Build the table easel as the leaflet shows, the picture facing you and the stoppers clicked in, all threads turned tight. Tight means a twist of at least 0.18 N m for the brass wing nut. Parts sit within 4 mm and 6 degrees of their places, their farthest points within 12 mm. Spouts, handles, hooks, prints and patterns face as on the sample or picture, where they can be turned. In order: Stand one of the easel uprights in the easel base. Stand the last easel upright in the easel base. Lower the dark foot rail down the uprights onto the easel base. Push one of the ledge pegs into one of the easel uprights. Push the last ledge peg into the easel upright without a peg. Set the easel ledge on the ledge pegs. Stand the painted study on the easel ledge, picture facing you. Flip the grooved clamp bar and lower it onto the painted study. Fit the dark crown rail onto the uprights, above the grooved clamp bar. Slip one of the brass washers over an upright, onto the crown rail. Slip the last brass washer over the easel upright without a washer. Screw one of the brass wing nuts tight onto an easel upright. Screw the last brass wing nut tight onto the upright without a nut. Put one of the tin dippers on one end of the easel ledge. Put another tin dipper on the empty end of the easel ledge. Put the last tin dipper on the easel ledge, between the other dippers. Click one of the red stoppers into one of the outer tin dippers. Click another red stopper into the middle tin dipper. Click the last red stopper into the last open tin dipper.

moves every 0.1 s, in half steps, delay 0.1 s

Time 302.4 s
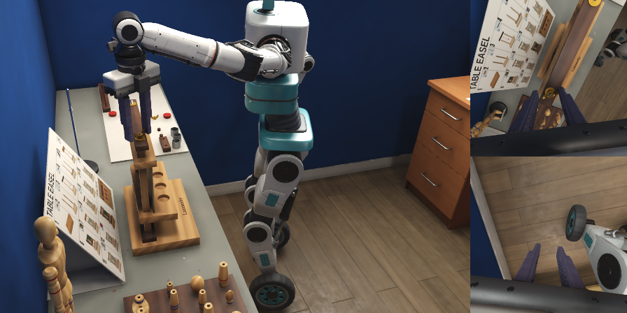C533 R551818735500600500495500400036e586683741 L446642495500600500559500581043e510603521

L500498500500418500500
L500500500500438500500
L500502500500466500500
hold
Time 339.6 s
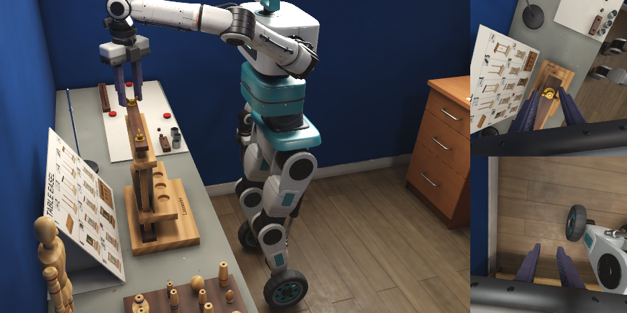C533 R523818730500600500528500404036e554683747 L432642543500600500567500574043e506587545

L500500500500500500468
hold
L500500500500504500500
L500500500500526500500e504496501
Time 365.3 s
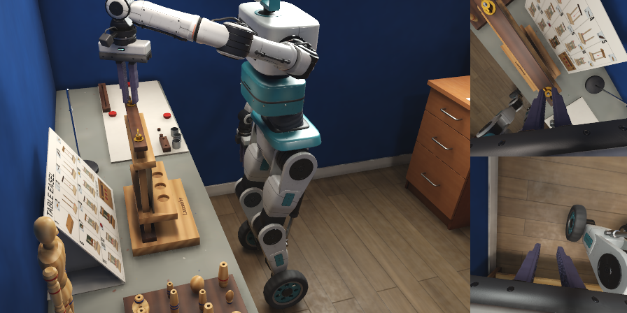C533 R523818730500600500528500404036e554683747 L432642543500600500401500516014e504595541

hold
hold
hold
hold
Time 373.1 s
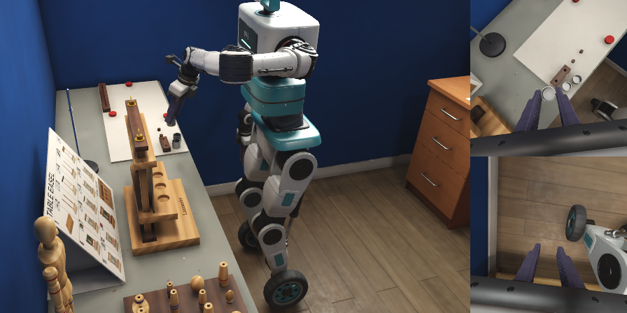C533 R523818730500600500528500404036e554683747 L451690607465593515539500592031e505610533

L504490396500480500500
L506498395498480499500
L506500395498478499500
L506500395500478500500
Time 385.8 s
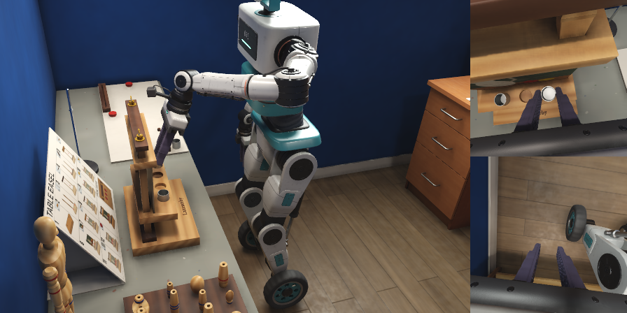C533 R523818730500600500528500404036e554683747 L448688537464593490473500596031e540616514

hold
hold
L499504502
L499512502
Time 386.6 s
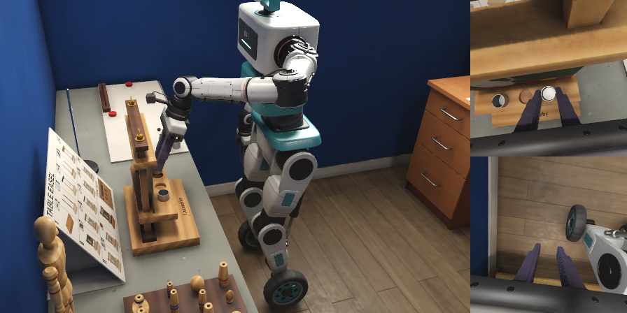C533 R523818730500600500528500404036e554683747 L448693537464593490473500596031e540617514

L500522500
L500518500
L500516500
L498510499
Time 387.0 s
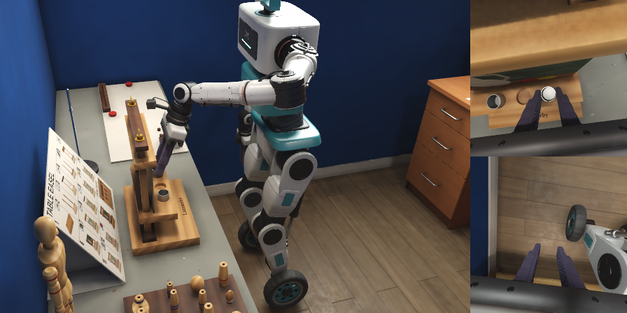C533 R523818730500600500528500404036e554683747 L448698537465593489473501596031e538618514

hold
L500502500
hold
hold
L500502500501500498512
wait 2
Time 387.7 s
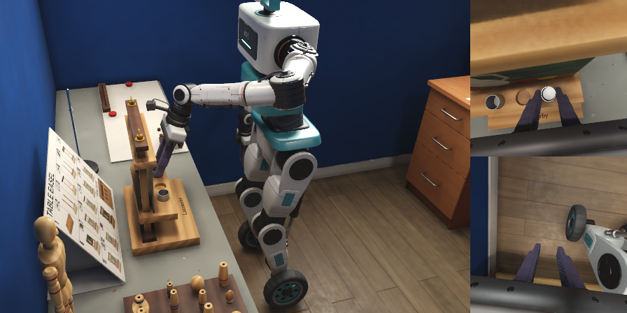C533 R523818730500600500528500404036e554683747 L448698537465593490473501596031e538618514

hold
L502496501
L503486502
L507476508
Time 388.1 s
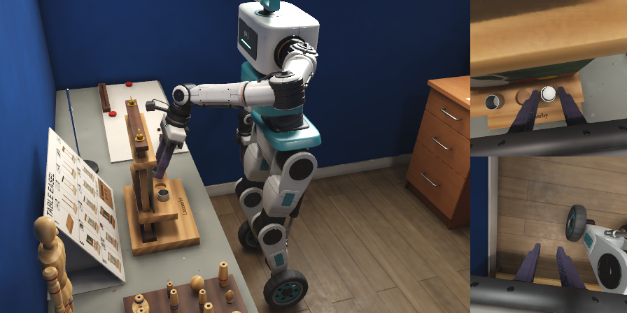C533 R523818730500600500528500404036e554683747 L448698537465593490473500596043e538618514

L509468519
L509466539
L510472564
L507484585
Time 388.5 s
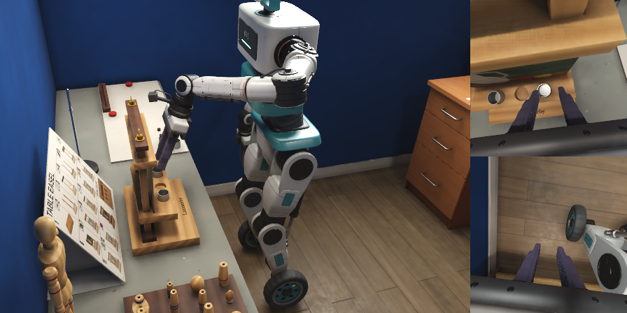C533 R523818730500600500528500404036e554683747 L449693540465593490473500596043e539616514

L504494600500498500500e445478521
L505500608e430478531
L505500611e427482535
L504500610502500501500e422486545
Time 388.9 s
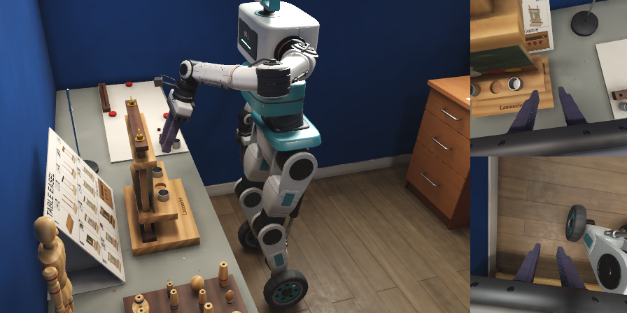C533 R523818730500600500528500404036e554683747 L451690563465593489472501596043e527612519

L504502610e422486552
L503504607500498500500
L504510605
L504524600
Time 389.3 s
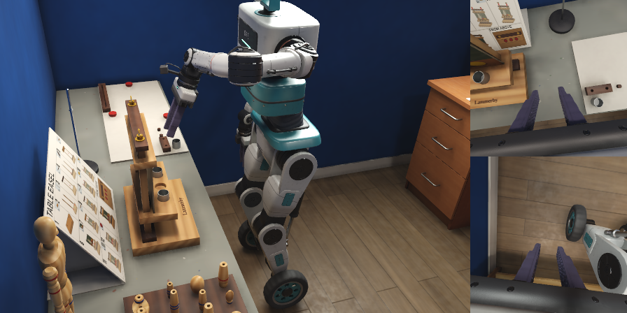C533 R523818730500600500528500404036e554683747 L451690587465593488471501596043e509609530

L504542592502500501500
L504556585
L502568581502500501500
L501568576
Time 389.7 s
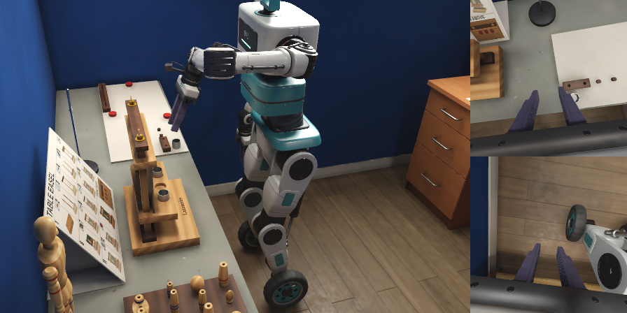C533 R523818730500600500528500404036e554683747 L452699608465593488470501595043e493613546

L503562567502498501500
L502548551
L502530534
L501516518
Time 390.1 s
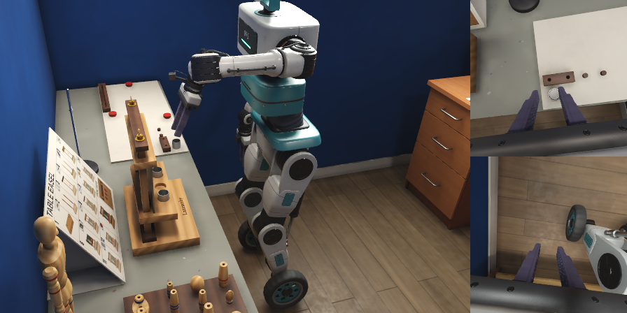C533 R523818730500600500528500404036e554683747 L452712623464593488469501595043e484623561

hold
L500502500
hold
hold
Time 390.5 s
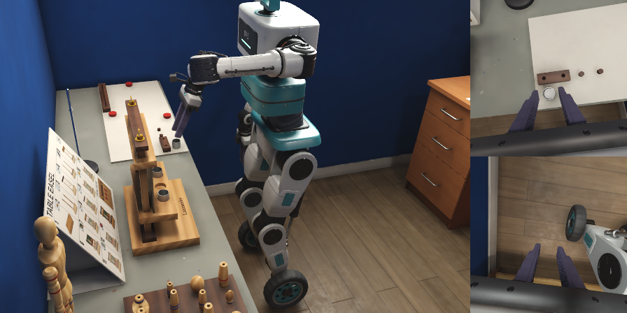C533 R523818730500600500528500404036e554683747 L453714625464593488469500595043e484625563

L500504500
L500510500
L498522499
L498530499
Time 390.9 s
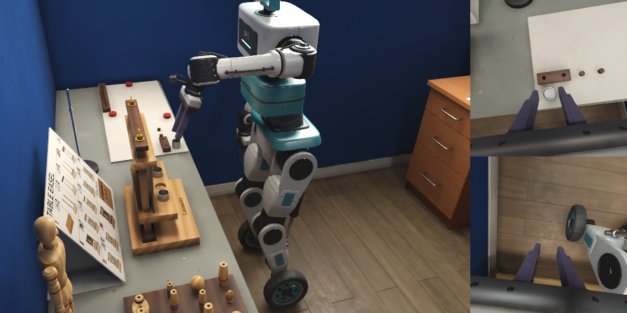C533 R523818730500600500528500404036e554683747 L453716625464593488469500595043e484625563

L501532498501500498500
L501530498
L500524500
L500514500
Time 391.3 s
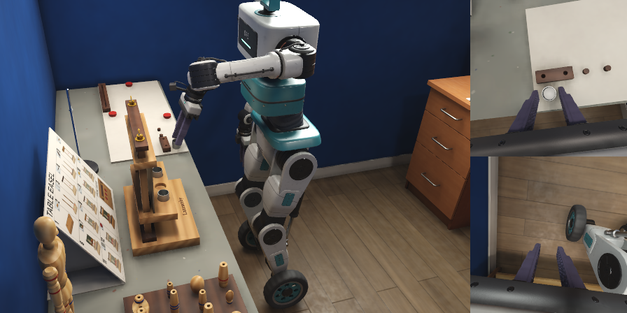C533 R523818730500600500528500404036e554683747 L453723625465593489469500595043e483629564

L500506500
hold
hold
L500500500500500500485
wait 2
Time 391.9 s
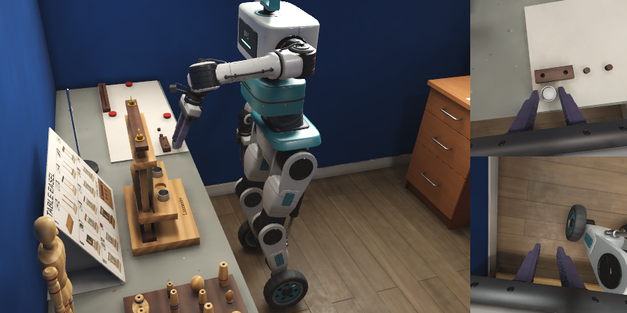C533 R523818730500600500528500404036e554683747 L453724625465593489469500595043e483631564

hold
hold
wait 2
L500494500
L500484500
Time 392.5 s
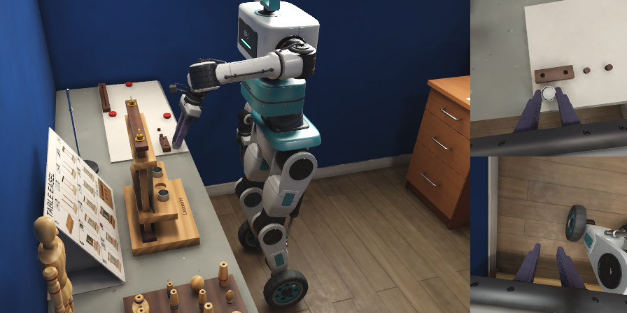C533 R523818730500600500528500404036e554683747 L453724625465593489469500595031e483631564

L500472497
L499460494
L499446484
L500436470
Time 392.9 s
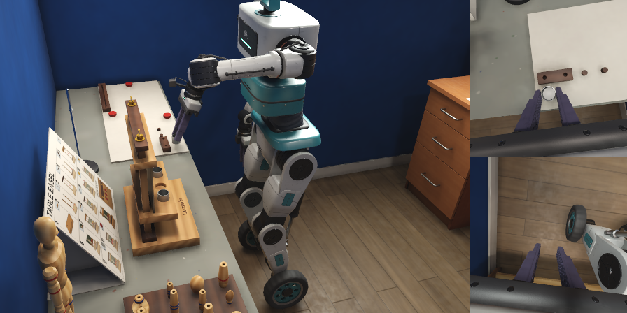C533 R523818730500600500528500404036e554683747 L452717624465593489469500595031e484627562

L499428454
L500426440498502499500e535442439
L499426434e542442439
L499426434
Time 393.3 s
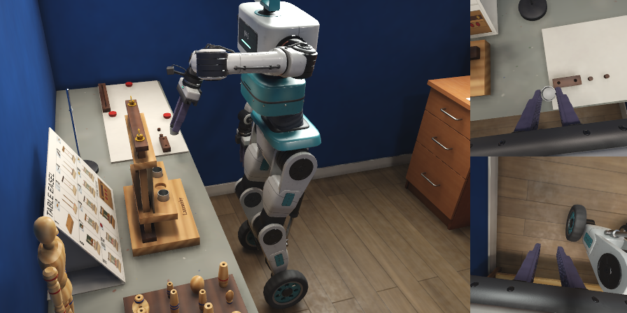C533 R523818730500600500528500404036e554683747 L452701612465593489470500595031e489616552

L498426432500500500500
L499430427
L500444423
L499460417
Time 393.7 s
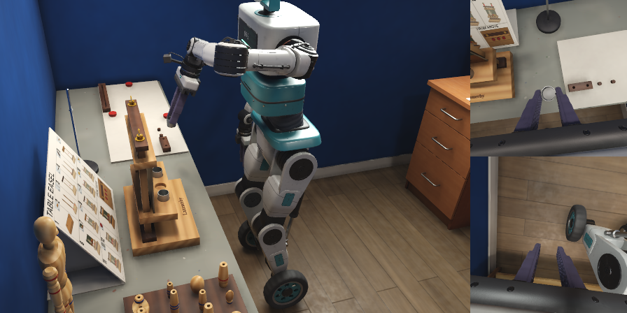C533 R523818730500600500528500404036e554683747 L452685597464593490471499596031e502607537

L498476409498502499500
L498488402
L500498398
L500500398e574514457
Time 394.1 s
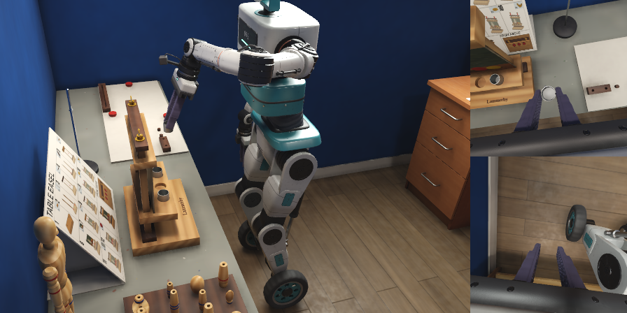C533 R523818730500600500528500404036e554683747 L452680576465593490472500596031e518607524

L498502399e572514463
L498500399e567520470
L499500397e562520476
L499502397499502502500e557516483
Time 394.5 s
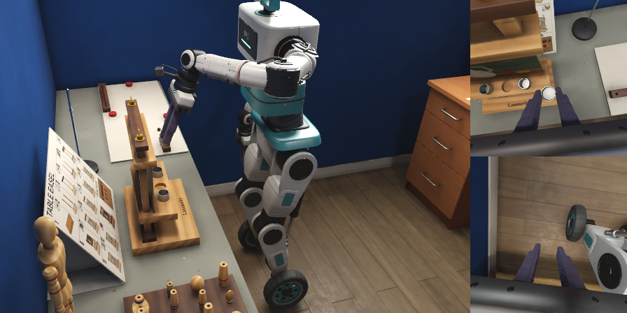C533 R523818730500600500528500404036e554683747 L452680553465593490472500596031e534611516

L499510400e549520487
L500518406
L499526417
L499528430
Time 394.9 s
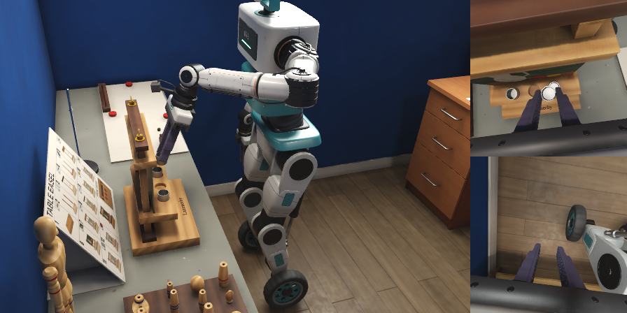C533 R523818730500600500528500404036e554683747 L452683532464593490473499596031e546616513

L500524453498500499500
L500516473
L499506487
hold
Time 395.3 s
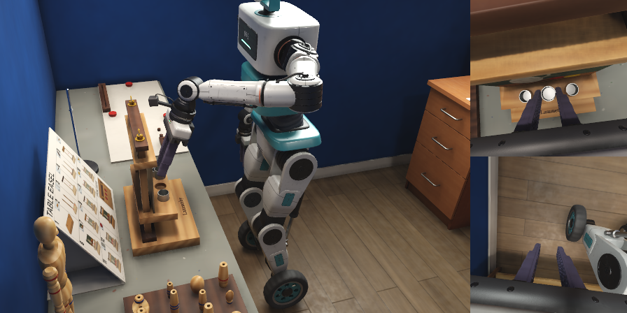C533 R523818730500600500528500404036e554683747 L452688523465593490473500596031e549619512

hold
L499500502
hold
hold
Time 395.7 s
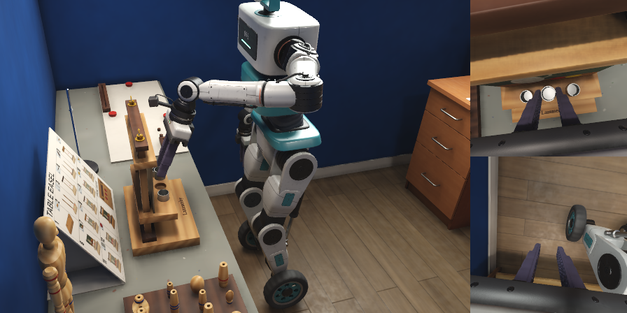C533 R523818730500600500528500404036e554683747 L452688522465593490473500596031e549619512

L500506500
L499512502
L497520500
L497526500
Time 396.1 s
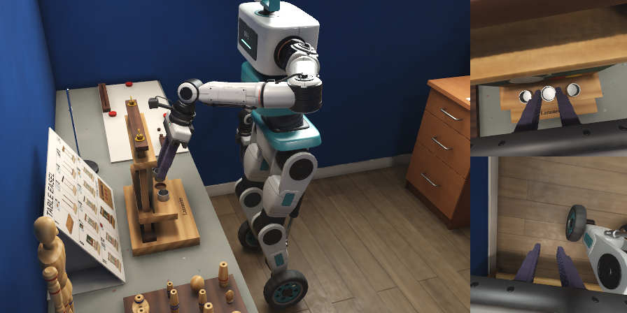C533 R523818730500600500528500404036e554683747 L452690522465593490473500596031e549619512

L499530502
L500528500
L500524500
L500520500
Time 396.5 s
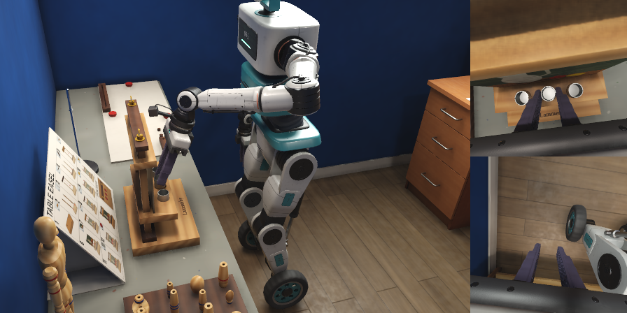C533 R523818730500600500528500404036e554683747 L452696522465593490473500596031e548620512

L499516502
L497514500
hold
hold
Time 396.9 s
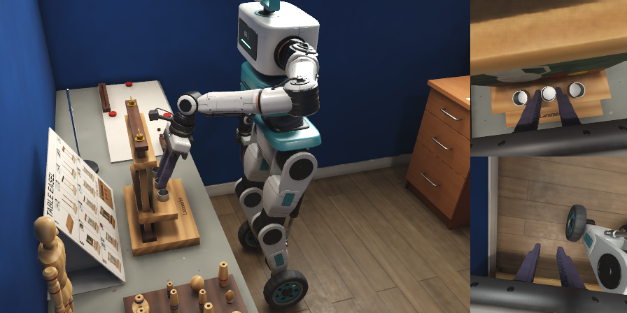C533 R523818730500600500528500404036e554683747 L452698522465593490473500596031e547621512

hold
L500502500500500500512
hold
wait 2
L500496500
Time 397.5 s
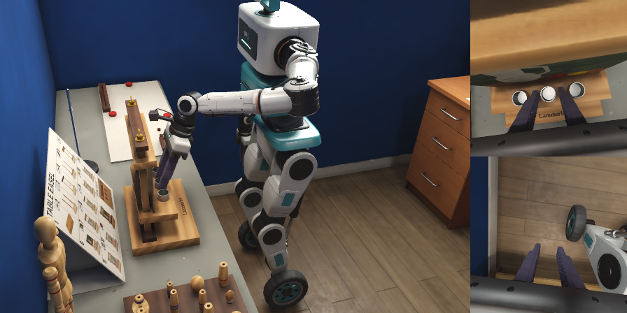C533 R523818730500600500528500404036e554683747 L452699523465593490473500596043e547621512

L502488501
L508478503
L514468508500496500500
L521466515500490500503
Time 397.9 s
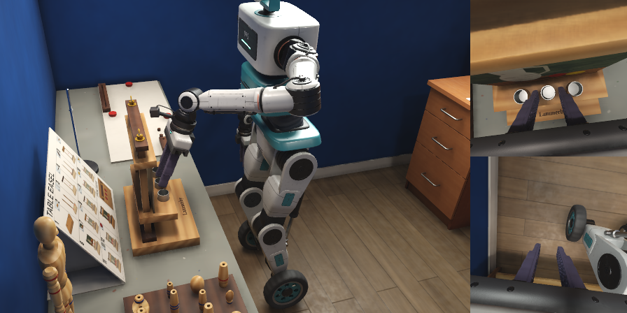C533 R523818730500600500528500404036e554683747 L453695523465593489472500596043e548621512

L527470525500482500500
L534482535500476500500e507490500
L536492542500470500500e503490500
L535500543500470500500e492494501
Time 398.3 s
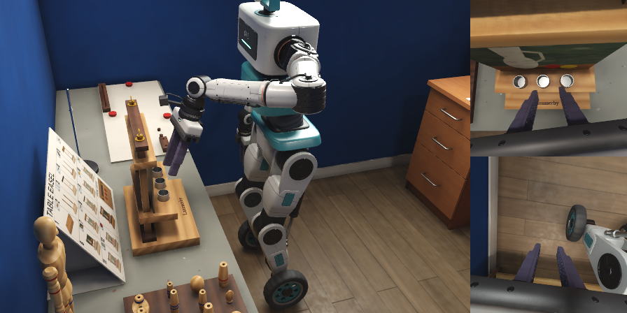C533 R523818730500600500528500404036e554683747 L459690529466593484458500591046e551619512

L533502539500472500500e489496502
L527500530502478501500e490498503
L517500520500486500500e492496501
L509500512500492500500
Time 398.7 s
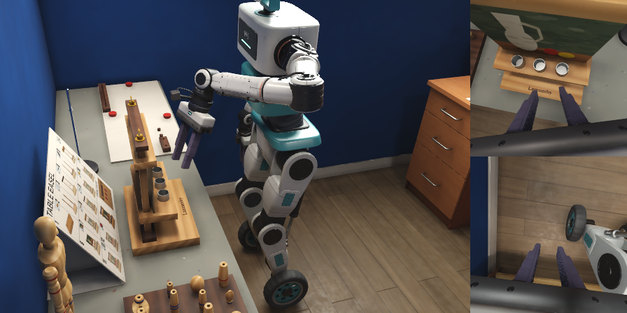C533 R523818730500600500528500404036e554683747 L466690537469592478441500581046e550618512

hold
hold
hold
B500500497
B500500490
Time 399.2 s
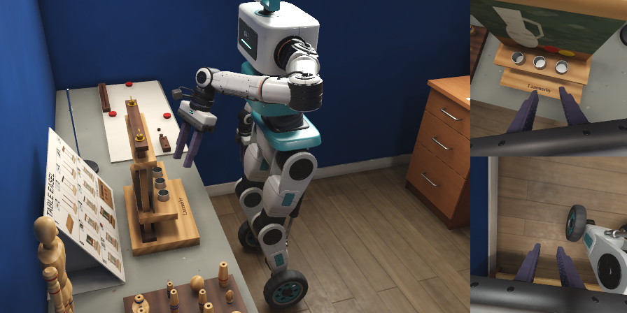C533 R523818730500600500528500404036e554683747 L467690538470592477439500580046e549618512

B500500481
B500500471
R502500501 L499500502 B500500461
B500500452
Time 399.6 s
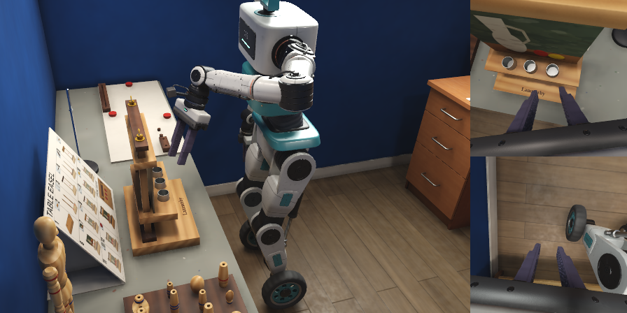C533 R528818732500600500523500403036e559683747 L461690543469592479444500583046e541618512

L499500502 B500500444
B500500437
L499500502 B500500432
B500500427
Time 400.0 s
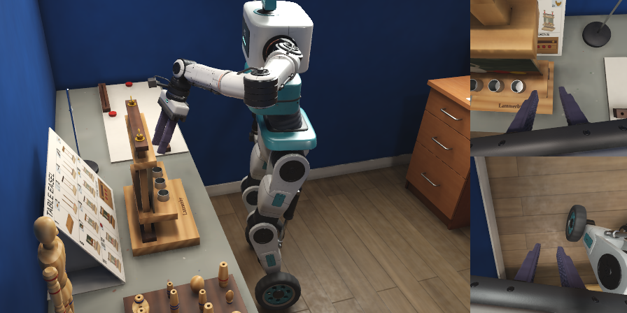C533 R542818735500600500506500400036e575683744 L444690560465593484459500591046e518618516

B500500424
B500500422
B500500422
B500500423
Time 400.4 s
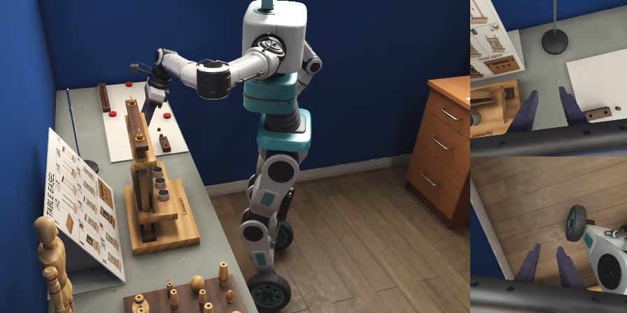C533 R559818735500600500486500401036e597683736 L428690584463593491478500598046e487618528

B500500426
B500500429
B500500434
B500500440
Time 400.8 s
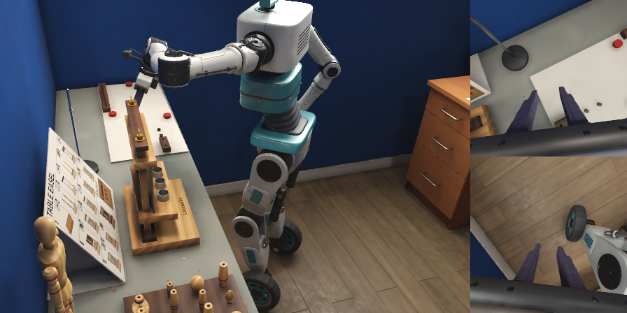C533 R581818730500600500460500408036e615683724 L415690619462593501504500600046e461618546

B500500447
B500500455
L498500499 B500500464
L500500497 B500500474
